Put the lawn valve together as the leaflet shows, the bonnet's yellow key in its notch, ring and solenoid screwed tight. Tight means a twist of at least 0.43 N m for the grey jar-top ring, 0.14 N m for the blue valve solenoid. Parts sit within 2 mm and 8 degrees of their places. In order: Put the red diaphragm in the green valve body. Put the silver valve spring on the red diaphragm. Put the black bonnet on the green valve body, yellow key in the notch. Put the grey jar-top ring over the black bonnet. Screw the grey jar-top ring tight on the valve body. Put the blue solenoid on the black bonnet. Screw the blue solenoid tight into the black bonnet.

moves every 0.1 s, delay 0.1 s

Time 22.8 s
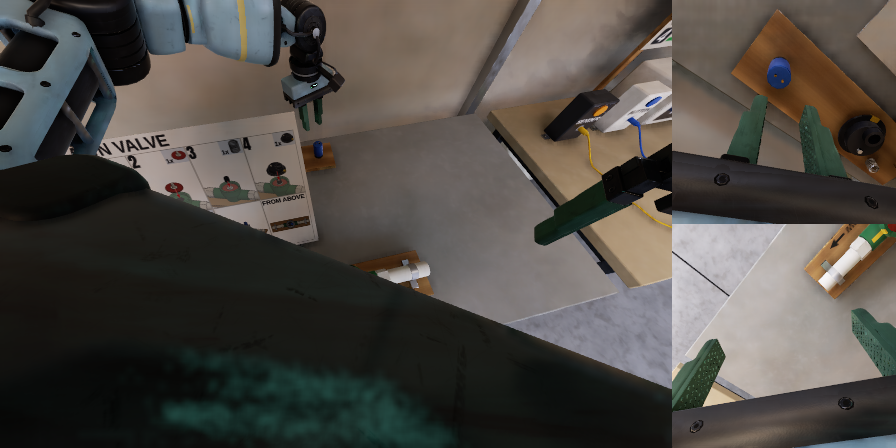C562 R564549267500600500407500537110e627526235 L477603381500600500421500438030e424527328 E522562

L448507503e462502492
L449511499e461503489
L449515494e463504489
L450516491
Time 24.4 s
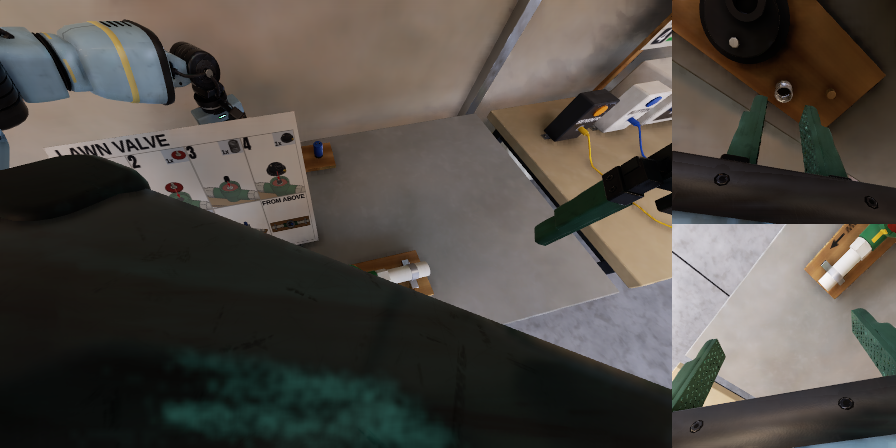C562 R564549267500600500407500537110e627525235 L426620374500600500421500438030e389534314 E522562

L501523500
L500513500
hold
L500500500
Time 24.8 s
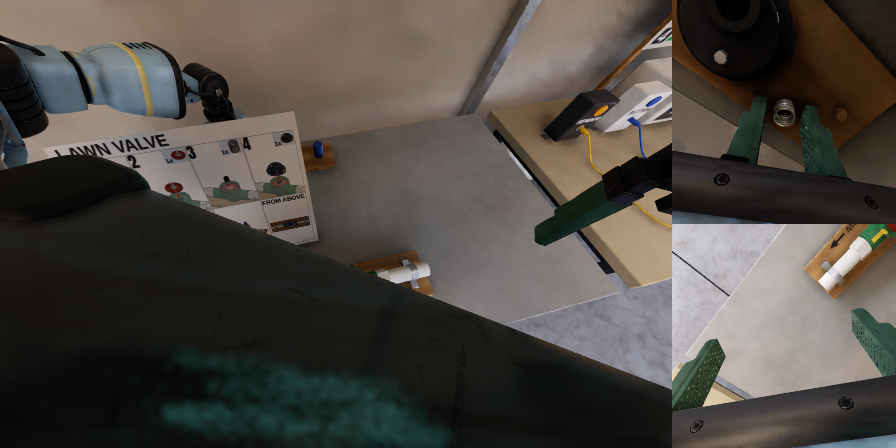C562 R564549267500600500407500537110e627525235 L427628374500600500421500439030e391538316 E522562

L500500500
L500500500500500500470
hold
hold
hold
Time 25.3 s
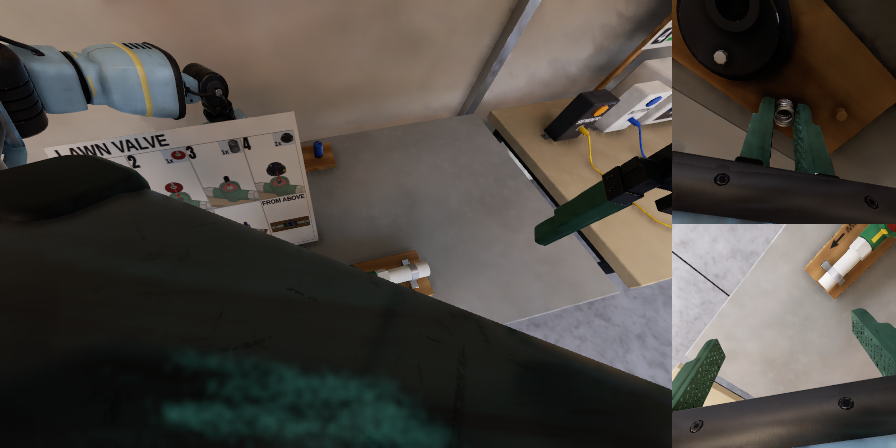C562 R564549267500600500407500537110e627525235 L427627374500600500421500438017e391538316 E522562

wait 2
L500497500
L500484500
L501469500
L506457501
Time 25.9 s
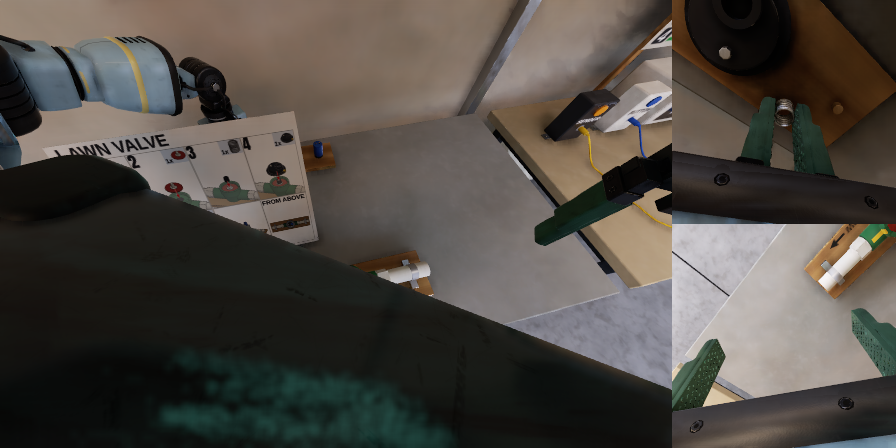C562 R564549267500600500407500537110e627525235 L427623374500600500421500438017e390536315 E522562

L513453503e501480499
L528463507
L543476511
L551489513
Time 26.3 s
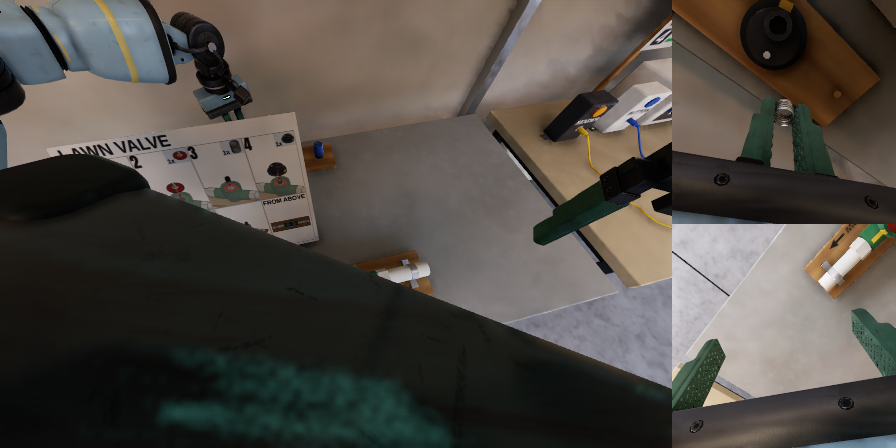C562 R564549267500600500407500537110e627526235 L436606377500600500421500438017e391530316 E522562

L554494513
L554497510
L555497506
L555498501e541497511
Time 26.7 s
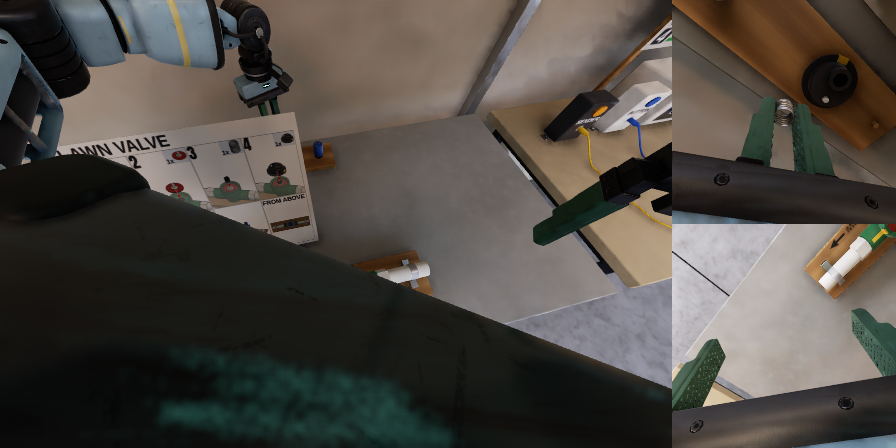C562 R564549267500600500407500537110e627526235 L459603381500600500421499438017e408529324 E522562

L554499497
L553498492
L553499486
L551500480
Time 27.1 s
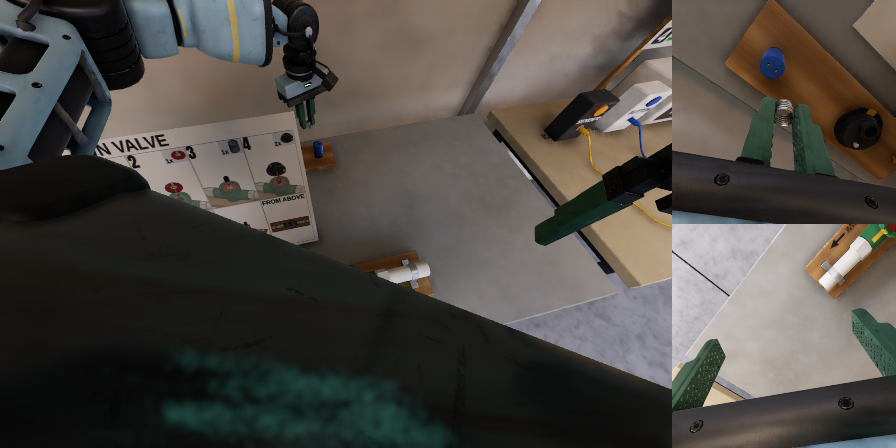C562 R564548267500600500407500537110e627525235 L482602379500600500421500438017e426528328 E522562

L547500474
L541500466e519492499
L535499459
L526499454
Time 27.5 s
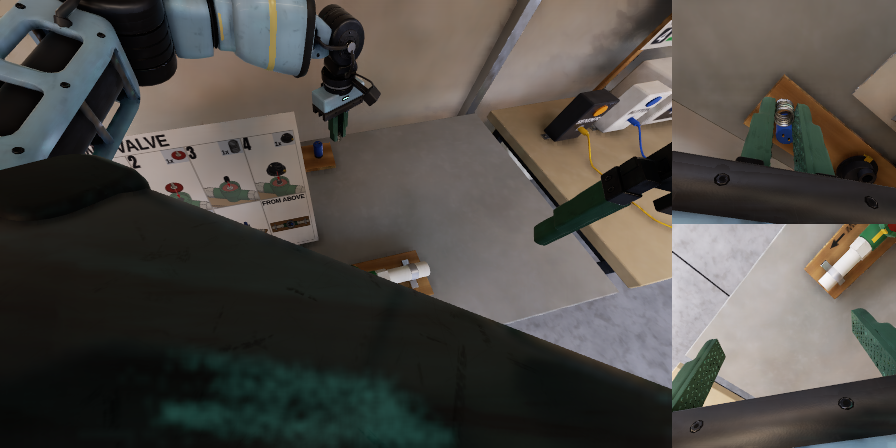C562 R564549267500600500407500537110e627526235 L502602366500600501421500438017e437527329 E522562

L520501450
L516499449500500500500
L515499448
L513500447e507490498
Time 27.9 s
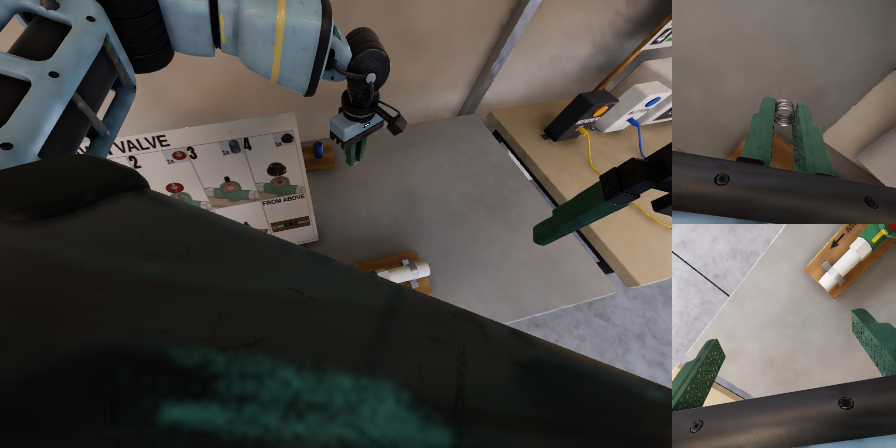C562 R564549267500600500407500537110e627526235 L510603344500600501421500438017e439523328 E522562

L510501446500500500500e510488497
L506501446
L503500447
L499503446
